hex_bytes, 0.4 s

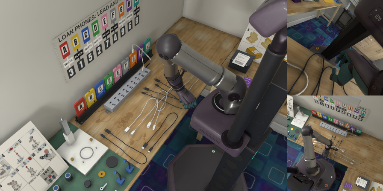R 245 1147 899, 0 100 0, 82 0 -58, 8, tips 18 31 106, 18 64 108, 6 43 74, -10 40 66, -21 39 59. Base. Camera 1168, 0 76 65, 100 0 0

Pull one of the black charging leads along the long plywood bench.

80A808882800800800EAC800800800800800800800800800800800800800800800800800800
